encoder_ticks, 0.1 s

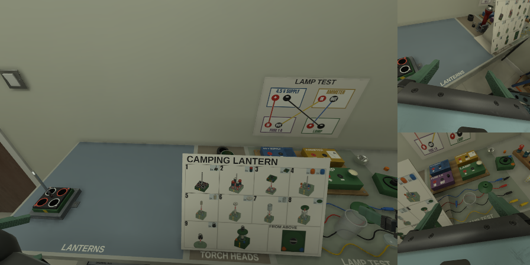R joints 27 56 -14 127 -144 66 34, 504 -335 215, 78 10 -62, 13 -99 1, 110. L joints -36 15 67 136 -79 73 -55, 204 449 198, 76 -37 -53, -45 -89 -3, 110. Torso joints 489. Base. Camera 138 29 628, 77 25 -59, 31 -95 0
2357,2690,1891,3495,404,2802,2434,110,1637,2219,2813,3591,1146,2877,1427,110,489,0,0,2048

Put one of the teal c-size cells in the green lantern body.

2348,2695,1898,3501,405,2799,2437,110,1635,2213,2818,3595,1151,2879,1422,110,489,7,1,2049
